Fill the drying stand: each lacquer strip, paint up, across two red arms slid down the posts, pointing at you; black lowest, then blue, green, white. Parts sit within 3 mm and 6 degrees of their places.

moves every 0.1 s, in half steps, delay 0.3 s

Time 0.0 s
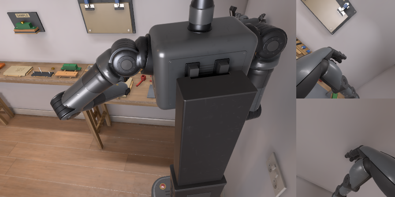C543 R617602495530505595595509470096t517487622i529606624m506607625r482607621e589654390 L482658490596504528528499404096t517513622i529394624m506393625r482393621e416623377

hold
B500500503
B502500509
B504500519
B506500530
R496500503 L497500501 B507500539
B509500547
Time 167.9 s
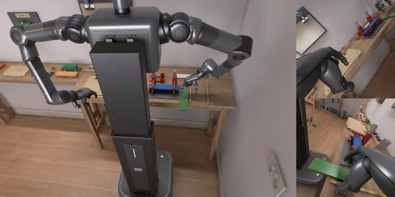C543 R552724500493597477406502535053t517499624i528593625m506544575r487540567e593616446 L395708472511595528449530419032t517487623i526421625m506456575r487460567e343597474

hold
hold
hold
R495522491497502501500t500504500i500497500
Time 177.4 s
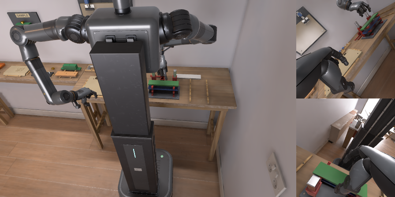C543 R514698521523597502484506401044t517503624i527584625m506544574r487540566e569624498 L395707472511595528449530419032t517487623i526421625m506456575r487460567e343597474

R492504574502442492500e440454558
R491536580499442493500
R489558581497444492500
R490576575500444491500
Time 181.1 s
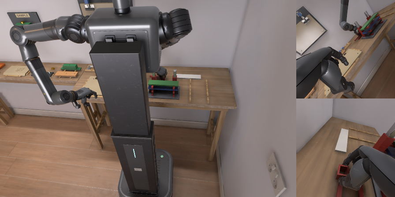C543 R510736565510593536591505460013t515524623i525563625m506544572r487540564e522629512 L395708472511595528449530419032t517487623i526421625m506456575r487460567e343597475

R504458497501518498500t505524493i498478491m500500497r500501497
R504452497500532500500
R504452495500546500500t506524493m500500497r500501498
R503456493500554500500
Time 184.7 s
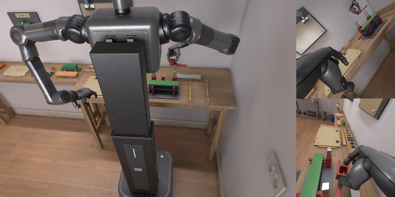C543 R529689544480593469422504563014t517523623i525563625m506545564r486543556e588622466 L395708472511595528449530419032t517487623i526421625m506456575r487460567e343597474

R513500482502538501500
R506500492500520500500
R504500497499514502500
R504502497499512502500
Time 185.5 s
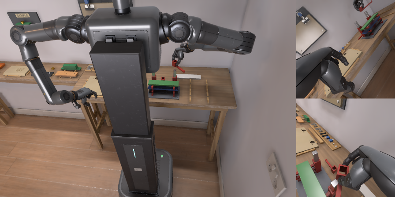C543 R534688537466593485468503595014t517523623i525563625m506545564r486543556e595611448 L395708472511595528449530419032t517487623i526421625m506456575r487460567e343597474

R500502496500512500500e517410554
R513502495498514499500e509412551 L499500502
R514500493498516499500e502426543 Le499500502
R509502491500516500500e497440539 Le500500500
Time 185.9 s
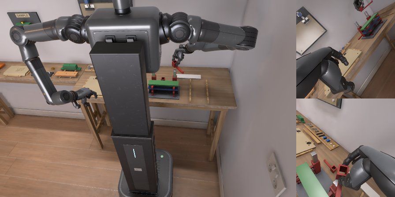C543 R533688536464592488475503597014t517523623i525563625m506545564r486543556e596604451 L395707472510595528449530419032t517487623i526421625m506456575r487460567e343597474

R507502490500514500500e496452533 Le500502500
R509502491498514499500e494462526
R506500492498514499500e494468522
R506502492500514500500e495472520
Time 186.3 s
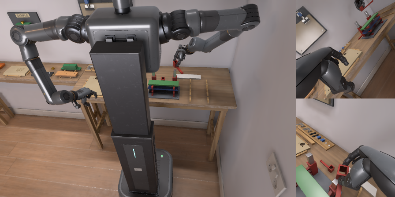C543 R535688535463593492487503599014t517523623i525563625m506545564r486543556e597588461 L395708472511595528449530419032t517487623i526421625m506456575r487460567e343597475

R506502492500514500500e496482514
R507502490500518500500e498488504
R509502485500532500500e502494492
R513504482500542500500e503506484
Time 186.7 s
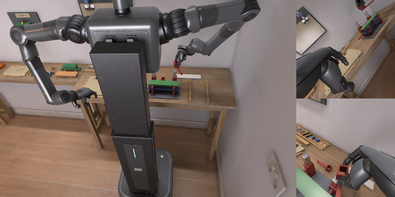C543 R536688534463593496497503600014t517523623i525563625m506545564r486543556e596580466 L395707472511595528449530419032t517487623i526421625m506456575r487460567e343597475

R514506480498540499500e504510482
R509502485498532499500e502512486
R507502490501522498500
R505502494501512498500
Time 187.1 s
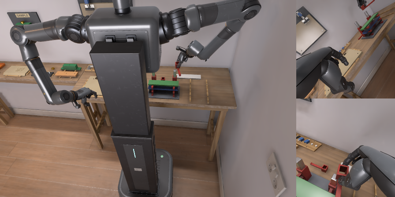C543 R539689531463593504520503598014t517523623i525563625m506545564r486543556e596579465 L395707472511595528449530419032t517487623i526421625m506456575r487460567e343597475

R501502498500506500500
hold
hold
hold
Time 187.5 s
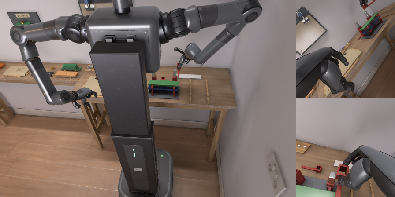C543 R541690529465593511537503593014t517523623i525563625m506545564r486543556e597581463 L395707472511595528449530419032t517487623i526421625m506456575r487460567e343597475

hold
R490502502499498502500
R480504506
R472510509498496504500e499526511
R472514509e498528514
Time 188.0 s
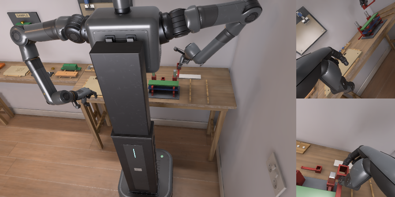C543 R540690529464593511537504593014t517523623i525563625m506545564r486543556e597581463 L395707472511595528449530419032t517487623i526421625m506456575r487460567e343597475

R480520504499498502500e500524515
R491522505e498524514
R499520502e498520504
R500516500e499516502
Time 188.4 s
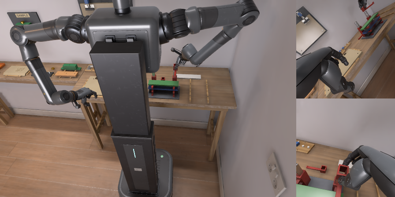C543 R534692531462592509535505593014t517523623i525563625m506545564r486543556e597585466 L395708472511595528449530419032t517487623i526421625m506456575r487460567e343597475

R501510498e500508500
Re500502500
hold
hold
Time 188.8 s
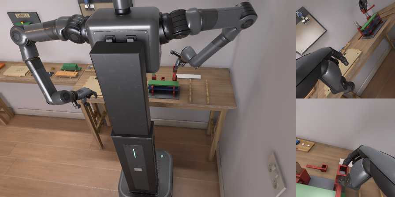C543 R534696531462592509535505594014t517523623i525563625m506545564r486543556e596590467 L395707472510595528449530419032t517487623i526421625m506456575r487460567e343597475

R498510499
R500520500
R500530500
R500536500
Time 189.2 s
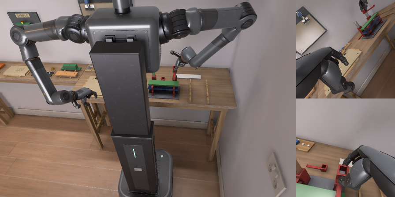C543 R534697531462592509535505594014t517523623i525563625m506545564r486543556e596590467 L395707472511595528449530419032t517487623i526421625m506456575r487460567e343597475

R500534500
R500528500
R500520500e500518496
R498512499e500518491
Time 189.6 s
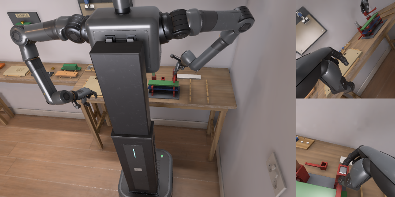C543 R534705531462592509535505594014t517523623i525563625m506545564r486543556e595596470 L395707472511595528449530419032t517487623i526421625m506456575r487460567e343597475

R500506500
hold
hold
hold
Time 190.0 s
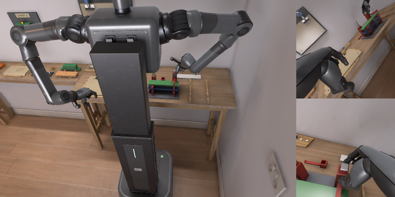C543 R534708531462592509535505594014t517523623i525563625m506545564r486543556e595599469 L395707472510595528449530419032t517487623i526421625m506456575r487460567e343597475

R500502500t502512498i499488496
R500504500t500501500i500499500
Rt500499500i500501500
Rt500499500i500502500
Rt500499500i500502500
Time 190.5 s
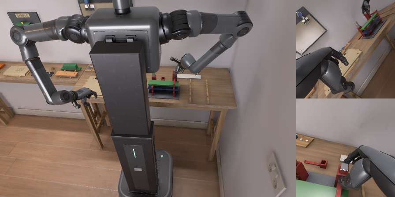C543 R534708531462592509535505594014t517523623i525563625m506545564r486543556e595599469 L395707472511595528449530419032t517487623i526421625m506456575r487460567e343597475

Rt500498500i500502500
Rt500492500i501510500m500499504r500498504
R500500500t500485500i501515500m500499507r500497506
R505486498t500482499i501515500m500499507r500498507
R512468497t500489500m500500506r500499506
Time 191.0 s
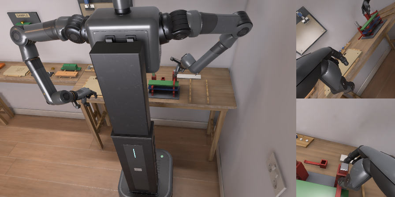C543 R534708531462592509535505594018t517521623i525566625m506545564r486543556e595600469 L395707472511595528449530419032t517487623i526421625m506456575r487460567e343597475

R521450497t500499500m500500504r500500505
R526440501500494500500t500505501m500500503
R529458527500476500500
R531486556500456500500t500503500
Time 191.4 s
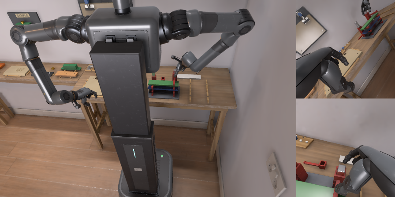C543 R536703531462592509535505594042t517504623i527582625m506543572r487540564e596597467 L395707472511595528449530419032t517487623i526421625m506456575r487460567e343597475

R526512572498446499500
R518530575498444499500
R507536574501446498500e485588522
R495532568501446498500e475578544
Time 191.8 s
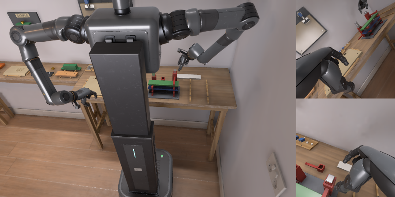C543 R542696538462592500513505599037t517509624i527583625m506543574r487540566e597589463 L395707472511595528449530419032t517487623i526421625m506456575r487460567e343597475

R471524566503444499500e465572561
R457526559501444498500e455564572
R447532544501446498500
R440538529501446498500
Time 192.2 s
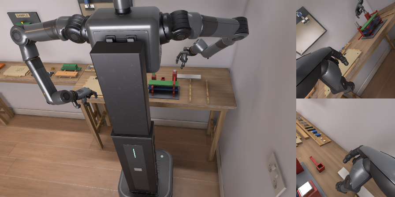C543 R542703553466593485472505596037t517509624i527583625m506543574r487540566e594605470 L395707472510595528449530419032t517487623i526421625m506456575r487460567e343597475

R438542515500446500500
R437544508502446501500
R441544503503448499500
R445540501501454498500
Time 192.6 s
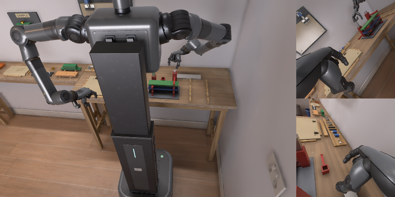C543 R531710562475593473435505576037t517509624i527583625m506543574r487540566e583618485 L395707472510595528449530419032t517487623i526421625m506456575r487460567e343597475

R455534501501462498500
R462530500501468498500
R474520499503478499500
R483512499502486501500
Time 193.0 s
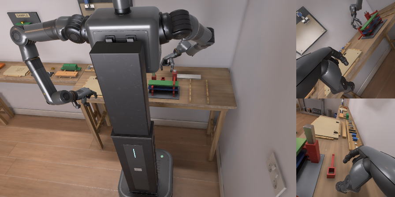C543 R518720562486593466412504547037t517509624i527583625m506543574r487540566e567627498 L395707472510595528449530419032t517487623i526421625m506456575r487460567e343597475

R495506497500494500500
hold
hold
hold
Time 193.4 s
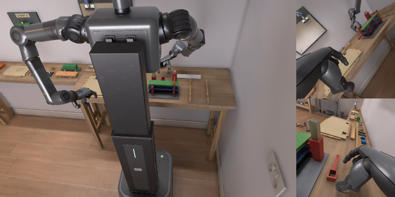C543 R513724562492593465406504533037t517509624i527583625m506543574r487540566e556631503 L395707472511595528449530419032t517487623i526421625m506456575r487460567e343597475

R496518489t500503500i500495500
R493536477
R494546471t500503500i500495500
R496546476t500503500i500495500
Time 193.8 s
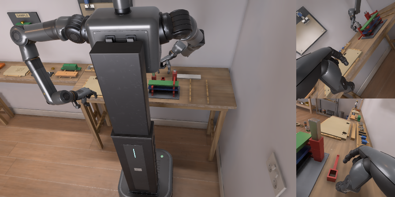C543 R513724562492593465406504533037t517509624i527583625m506543574r487540566e556631503 L395707472511595528449530419032t517487623i526421625m506456575r487460567e343597475

R497538483t500503500i500495500
R496524489t500503500i500495500
R498512495t500504500i500495500
Rt500504500i500494500
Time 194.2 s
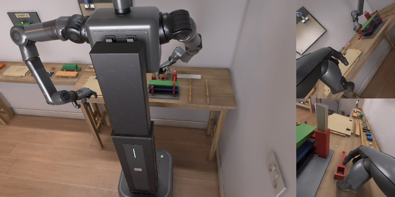C543 R512734556492593465406504534030t517513624i526576625m506543574r487540566e552636500 L395707472511595528449530419032t517487623i526421625m506456575r487460567e343597475

Rt500504500i500494500
Rt500504500i500494500
Rt500505500i500494500
Rt500505500i500494500
